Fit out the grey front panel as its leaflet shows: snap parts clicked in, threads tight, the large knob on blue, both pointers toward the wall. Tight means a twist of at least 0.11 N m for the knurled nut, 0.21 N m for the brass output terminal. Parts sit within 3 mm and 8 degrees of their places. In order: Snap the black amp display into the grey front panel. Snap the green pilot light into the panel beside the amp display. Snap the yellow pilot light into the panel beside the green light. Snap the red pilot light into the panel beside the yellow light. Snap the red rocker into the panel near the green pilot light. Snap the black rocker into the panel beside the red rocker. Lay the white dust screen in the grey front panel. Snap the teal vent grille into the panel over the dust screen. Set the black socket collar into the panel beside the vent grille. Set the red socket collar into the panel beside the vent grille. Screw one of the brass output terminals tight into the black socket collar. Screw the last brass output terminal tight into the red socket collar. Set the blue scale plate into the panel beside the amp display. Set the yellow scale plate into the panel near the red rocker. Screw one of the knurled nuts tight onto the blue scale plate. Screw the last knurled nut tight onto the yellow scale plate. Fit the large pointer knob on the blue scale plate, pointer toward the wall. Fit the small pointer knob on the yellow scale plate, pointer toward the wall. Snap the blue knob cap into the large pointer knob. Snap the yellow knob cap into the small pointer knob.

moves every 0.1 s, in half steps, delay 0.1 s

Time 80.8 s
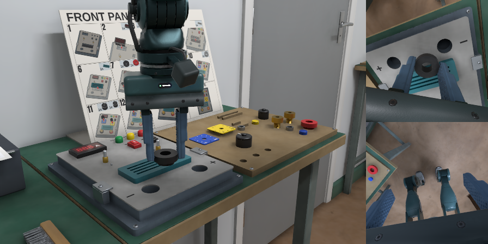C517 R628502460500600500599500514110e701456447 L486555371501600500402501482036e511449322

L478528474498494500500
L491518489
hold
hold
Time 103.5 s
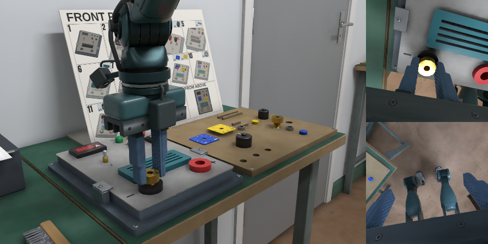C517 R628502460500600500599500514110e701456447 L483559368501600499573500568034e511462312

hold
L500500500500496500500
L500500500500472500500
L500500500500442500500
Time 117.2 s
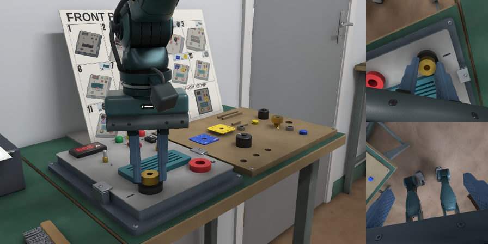C517 R628502460500600500599500514110e701456447 L483559368500600499401500510025e511459314

L498500500500608500500
L498502500500610500500
L498502500500608500500e501512492
L498502500500608500500
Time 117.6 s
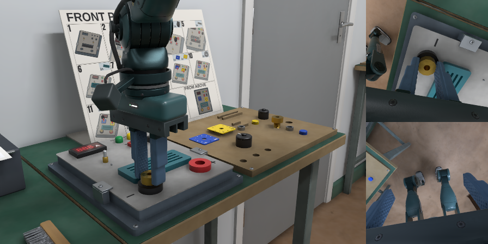C517 R629502460500600500599500514110e701456447 L483559368500600499440501580025e511461313

L498502500500610500500
L500502500500610500500
L500502500500610500500
L500502500500608500500e502508494
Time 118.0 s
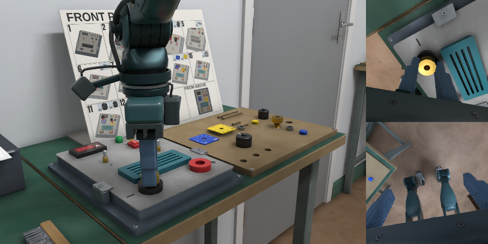C517 R628502460500600500599500514110e701456447 L483559368500600499519500598025e511462313

L500502500500592500500
L498502500500572500500
L500500500500540500500
hold
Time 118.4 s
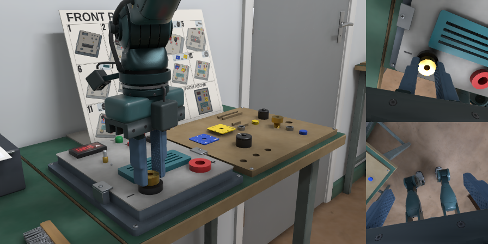C517 R629502460500600500599500514110e701456447 L483559368500600499573500569025e511463312

L500500500500502500500
hold
L500500500500500500510
L500500500500500500509
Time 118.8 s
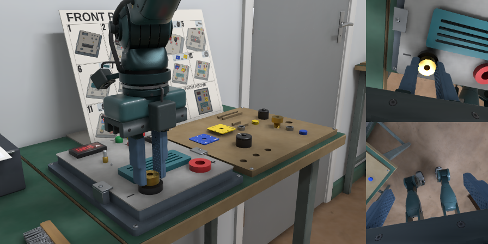C517 R628502460500600500599500514110e701456447 L483559368500600499574500567027e511463312

hold
hold
L500500500500494500500
L500500500500470500500
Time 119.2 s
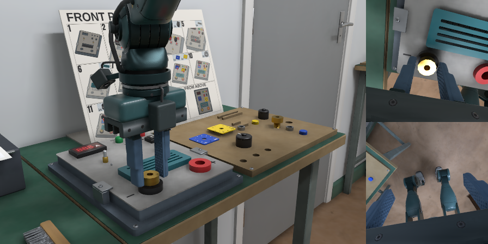C517 R628502460500600500599500514110e701456447 L483559368500600499574500567034e511463312

L500500500500444500500
L500500500500418500500e500500500
L500500500500400500500
L500500500500392500500
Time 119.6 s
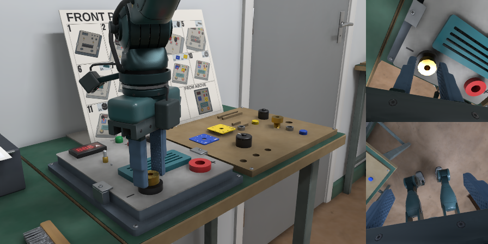C517 R628502460500600500599500514110e701456447 L483559368500600500533500594034e511462312

L500500500500392500500e498496504
L500500500500392500500
L500500500500390500500
L500500500500390500500
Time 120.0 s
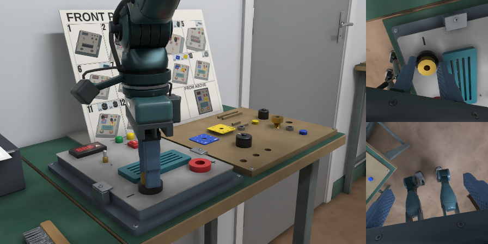C517 R628502460500600500599500514110e701456447 L483559368500600500453500588034e511460313

L500500500500392500500e498498504
L500500500500392500500
L500500500500392500500
L500500500500392500500
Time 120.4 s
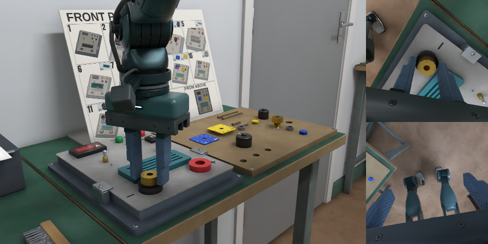C517 R628502460500600500599500514110e701456447 L483559368500600499403500525034e511459315

L500500500500390500500e498496506
L500500500500390500500
L500500500500390500500
L500500500502392500500
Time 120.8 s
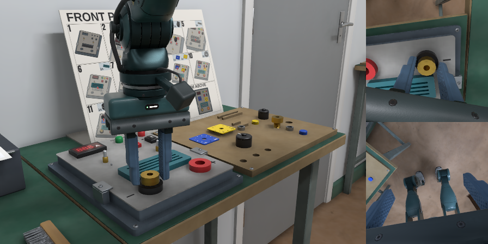C517 R628502460500600500599500514110e701456447 L483559368500600499417499445034e511457316

L500500500502392500500e498496506
L500500500500392500500
L500500500500392500500
L500500500500392500500e498494506
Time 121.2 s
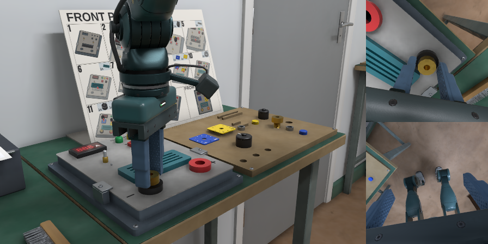C517 R628502460500600500599500514110e701456447 L483559368500600499484499401034e510455318

L500500500500390500500
L498500500502390500500
L500500500502392500500
L500500500500392500500
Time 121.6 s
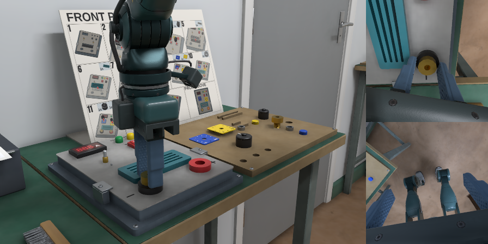C517 R628502460500600500599500514110e701456447 L483559368500600499562499422034e510453320

L500500500500394500500e499492510
L500500502500408500500
L500498500500428500500
L500500500500460500500
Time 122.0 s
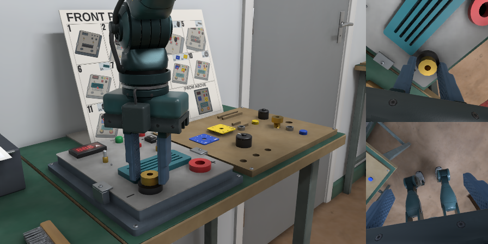C517 R628502460500600500599500514110e701456447 L483559368500600499599500484034e510451322

L500500500500488500500
hold
L500500500500500500466
hold
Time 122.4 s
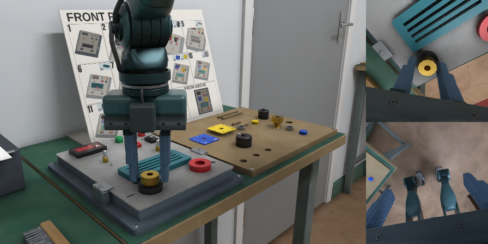C517 R628502460500600500599500514110e701456447 L483559368500600499600500495034e510450322

hold
hold
hold
hold
L498500500500530500500
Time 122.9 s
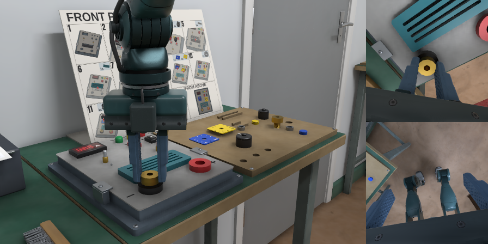C517 R628502460500600500599500514110e701456447 L483559368501600499600499495025e510451322

L498500500500562500500
L498500500500586500500
L498500500500602500500
L498500500500608500500e503516482
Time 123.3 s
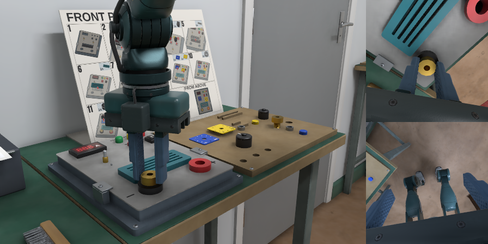C517 R628502460500600500599500514110e701456447 L483559368501600499585499448025e510452321

L498500500500610500500
L498500500500610500500
L498500500500610500500
L498500500500610500500
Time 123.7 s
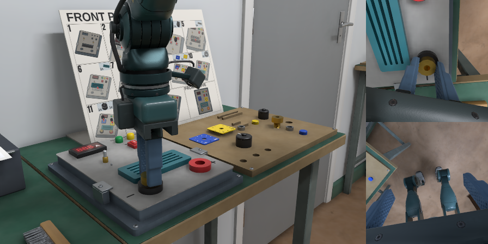C517 R628502460500600500599500514110e701456447 L483559368500600499519499402025e510455318

L498500500500610500500
L498500500500610500500e501514490
L498500500500610500500
L498500500500610500500
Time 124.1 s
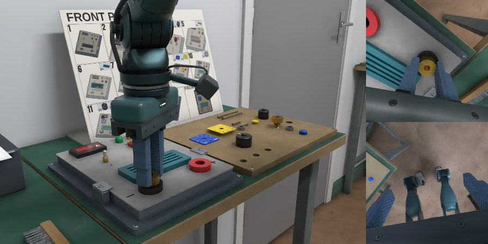C517 R628502460500600500599500514110e701456447 L483559368500600499441499419025e511457316

L498500500500612500500
L498500500500610500500
L498500500500608500500e501512492
L498502500500610500500
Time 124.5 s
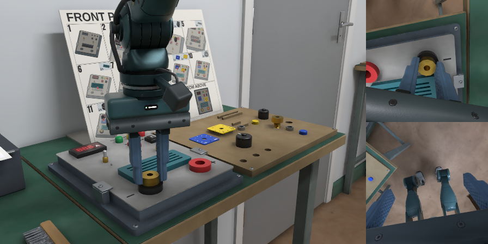C517 R628502460500600500599500514110e701456447 L483559368500600499401500489025e511459315

L498502500500612500500
L498502500500610500500
L500502500500610500500e502510494
L500502500500610500500
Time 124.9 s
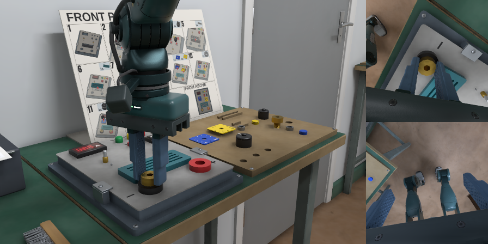C517 R628502460500600500599500514110e701456447 L483559368500600499425501566025e511460314

L500502500500610500500
L500502500500610500500
L500502500500610500500e501510492
L500502500500610500500
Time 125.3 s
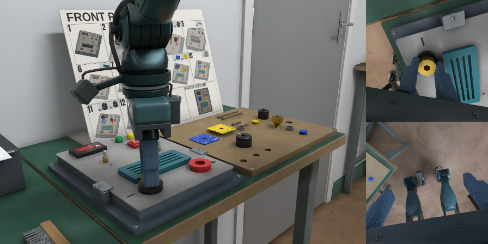C517 R628502460500600500599500514110e701456447 L483559368500600499499501600025e511462313

L500502500500606500500
L500502500500592500500
L500502500500572500500
L500502500500540500500
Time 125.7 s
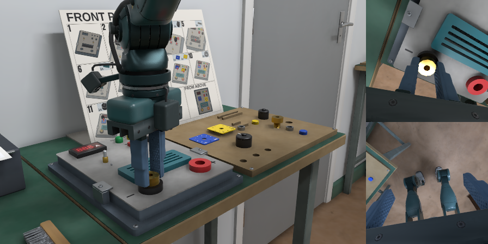C517 R628502460500600500599500514110e701456447 L483559368500600499566500575025e511462312

L500500500500514500500
hold
hold
L500500500500498500510
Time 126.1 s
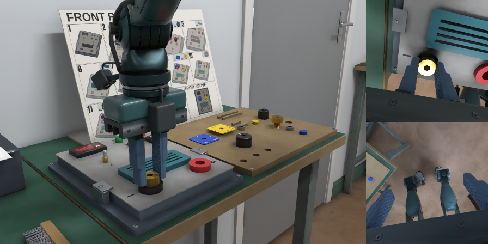C517 R628502460500600500599500514110e701456447 L483559368500600499575500566025e511462312

L500500500500498500509
hold
hold
L500500500500494500500
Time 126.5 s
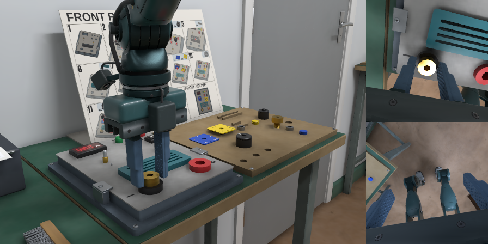C517 R628502460500600500599500514110e701456447 L483559368500600499574500567034e511462312

L500500500500466500500e502504496
L500500500500436500500
L500500498500412500500
L500500500500396500500
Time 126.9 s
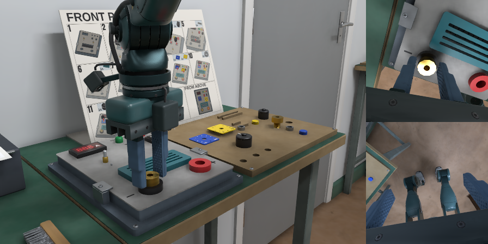C517 R628502460500600500599500514110e701456447 L483559368500600499548500588034e511462312

L500500500500392500500e500500500
L500500500500392500500
L500500500500392500500
L500500500500392500500
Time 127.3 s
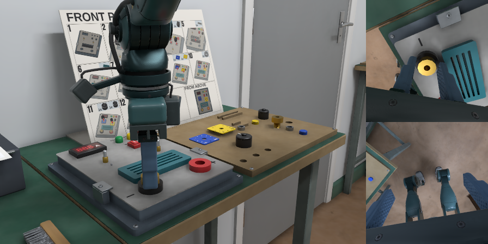C517 R628502460500600500599500514110e701456447 L483559368500600499468501595034e511461313

L500500502500392500500
L500500500500392500500e498496504
L500500500500390500500
L500500500500390500500
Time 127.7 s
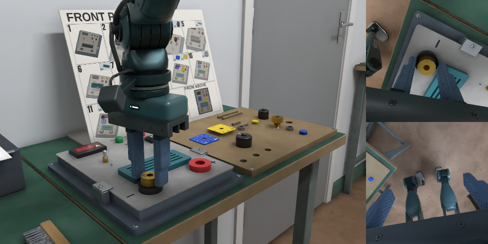C517 R628502460500600500599500514110e701456447 L483559368500600499409500541034e511460314

L500500500500392500500
L500500500500392500500e500498502
L500500500500392500500
L500500500500392500500
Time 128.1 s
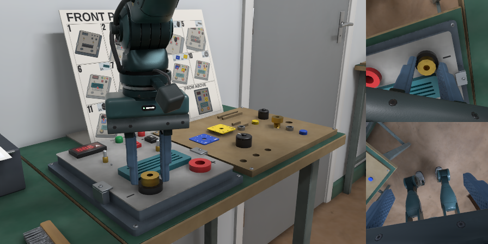C517 R628503460500600500599500514110e701456447 L483559368500600499408500460034e511458315

L500500500500390500500
L500500500500392500500
L500500500502404500500e500496502
L500500500502420500500
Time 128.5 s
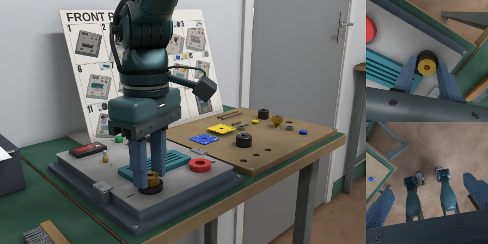C517 R628502460500600500599500514110e701456447 L483559368500600499466499406034e510456317

L500500500500454500500
L500500500500484500500
L500500500500498500500
L500500500500500500466
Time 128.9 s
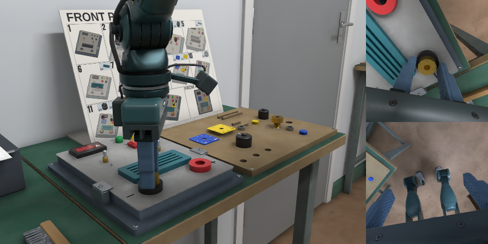C517 R628502460500600500599500514110e701456447 L483559368500600499495499400034e510456317

hold
hold
hold
hold
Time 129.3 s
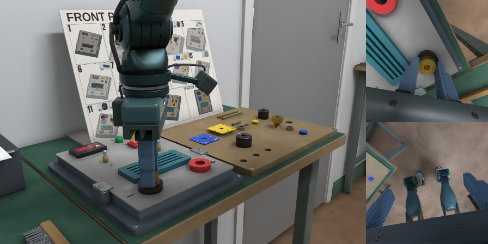C517 R628502460500600500599500514110e701456447 L483559368500600499495499400025e510456317

hold
L500500500500526500500
L500500500500554500500
L500500500500580500500
L500500500500598500500
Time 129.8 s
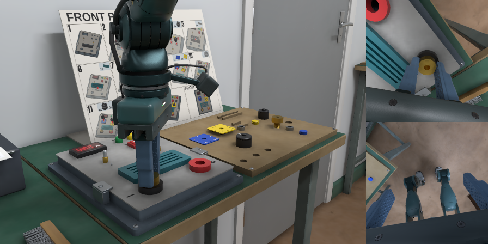C517 R628502460500600500599500514110e701456447 L483559368500600499467499405025e510456317

L500500500500606500500e501512490
L500500500500608500500
L500500500500610500500
L500500498500610500500
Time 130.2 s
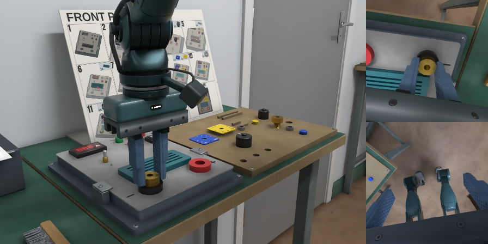C517 R628502460500600500599500514110e701456447 L483559368500600499409500458025e510458315

L500500498500608500500e503510492
L498500498500608500500
L498500498500610500500
L498500498500610500500
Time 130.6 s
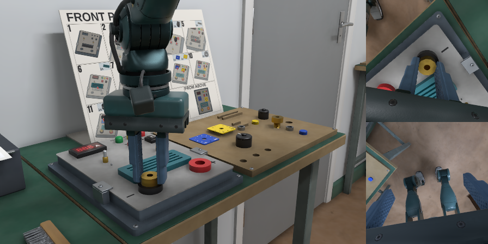C517 R629502460500600500599500514110e701456447 L483559368500600499408501539025e511460314

L498500498500608500500
L498500498500608500500e502508494
L498500500500608500500
L498500500500606500500
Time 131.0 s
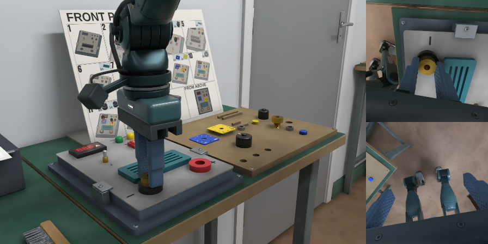C517 R628502460500600500599500514110e701456447 L483560368501600499467501594025e511461313

L498500500500588500500
L498500500500564500500e502508494
L498500500500536500500
hold
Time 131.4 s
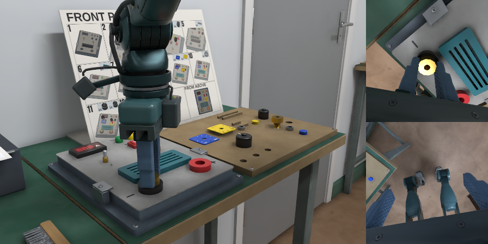C517 R628502460500600500599500514110e701456447 L483560368501600499523501597025e511462312

hold
L498500500500502500510
L498500500500502500509
hold
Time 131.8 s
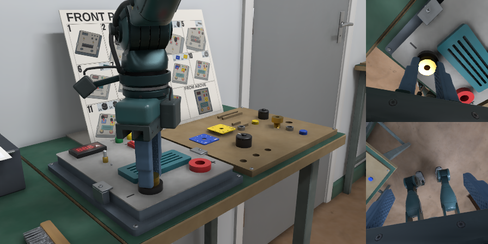C517 R628502460500600500599500514110e701456447 L483560368501600499525501597032e511462313

hold
hold
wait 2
L504478502500500500506
L509454509500496500500
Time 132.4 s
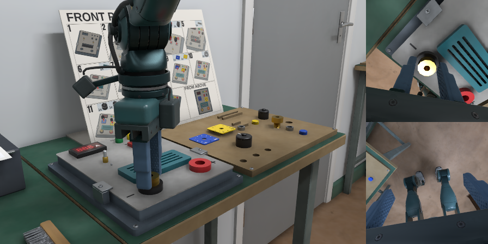C517 R628502460500600500599500514110e701456447 L483559368501600499526501597035e512462312

L526444530500486500500
L544448555500474500500
L557458570500468500500
L562470576500464500500
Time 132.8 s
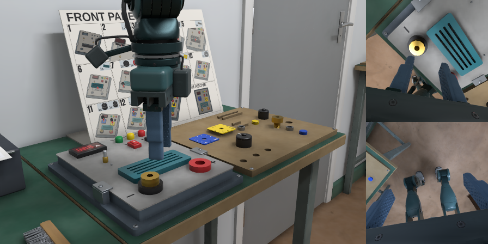C517 R628502460500600500599500514110e701456447 L490547377500600499512501599040e512459314

L564478577500464500500e463518539
L564484577500464500500
L564490579500462500500
L564494577500462498500
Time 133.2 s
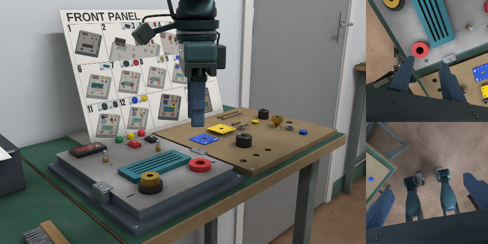C517 R628502460500600500599500514110e701456447 L504543393499600499485501599040e502464325

L562496580502462498500
L562498578502462500500
L564500577500462500500
L564502579500464500500
